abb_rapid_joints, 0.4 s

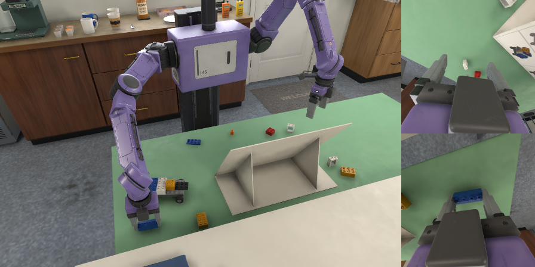R joints 94 39 51 43 -36 -81 29, 624 -452 26, 0 0 -100, -16 -99 0, 63. L joints 158 14 -5 115 -4 -49 39, 450 319 161, 0 0 -100, 39 -92 0, 94. Torso joints 654. Base. Camera 1169 -444 787, -75 26 -62, 35 94 -3
T_ROB_R: MoveAbsJ [93.9,39.1,50.6,43.5,-36.2,-80.7,29.2], vmax, fine, tool0;
T_ROB_R: g_MoveTo 62.6;
T_ROB_L: MoveAbsJ [158.0,14.4,-5.0,115.2,-4.4,-49.2,38.6], vmax, fine, tool0;
T_ROB_L: g_MoveTo 94.0;
Set_torso [654.0];
Set_base [0.0,0.0,0.0];

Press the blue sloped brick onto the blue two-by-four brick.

T_ROB_R: MoveAbsJ [108.9,47.0,48.2,59.9,-38.4,-87.6,27.5], vmax, fine, tool0;
T_ROB_R: g_MoveTo 50.5;
T_ROB_L: MoveAbsJ [158.1,14.4,-5.0,115.2,-4.4,-49.2,38.6], vmax, fine, tool0;
Set_base [0.2,0.0,0.0];
